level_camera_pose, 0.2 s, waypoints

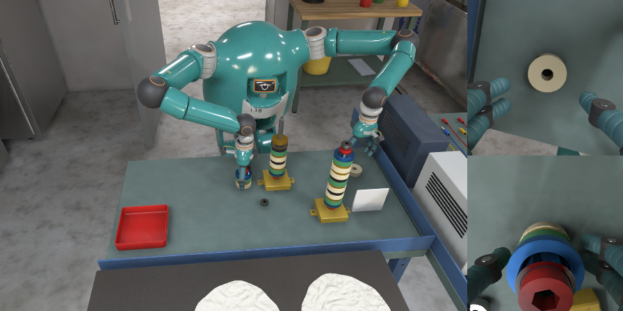R 30 885 939, -1 100 0, 14 0 99, 67, tips 0 -43 145, 12 42 146, -12 42 147. L 447 829 1005, 0 100 0, -93 0 -36, 68, tips 0 43 145, 12 -42 147, -12 -42 147. Base. Camera 913, 0 64 77, 100 1 0
R507721485499600500514500599067t500500500i500500500m500500500 L612707501500600500407500464068t500500500i500500500m500500500 B500500500

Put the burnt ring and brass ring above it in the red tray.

R507713485499600500514500599068t500499500m500501500
